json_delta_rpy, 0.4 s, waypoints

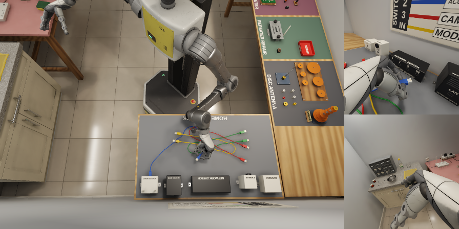R 492 -338 435, 65 42 -63, 48 -87 -8, 104, tips 9 -10 133, 25 112 135, 7 113 135, -11 113 131. L 370 571 75, 66 9 -74, 13 -99 0, 1, tips 18 -39 122, 19 -64 123, 7 -49 68, -11 -46 60. Base. Camera 614 568 1277, -25 -22 -94, -71 71 2

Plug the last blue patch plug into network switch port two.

{"right": {"position": {"x": 0.1, "y": -0.2, "z": 0.1}, "rotation": {"roll": 0.0, "pitch": -0.1, "yaw": 0.0}}, "left": {"position": {"x": -36.1, "y": 50.4, "z": -5.3}, "rotation": {"roll": -0.4, "pitch": 0.2, "yaw": 24.0}, "grip": 0.00, "thumb": {"thumb_x": 0.9, "thumb_y": -11.5, "thumb_z": -4.0}, "index": {"index_x": 1.8, "index_y": 11.1, "index_z": -5.0}, "middle": {"middle_x": 0.0, "middle_y": 0.3, "middle_z": 0.3}, "ring": {"ring_x": 0.0, "ring_y": 0.5, "ring_z": 0.2}}}
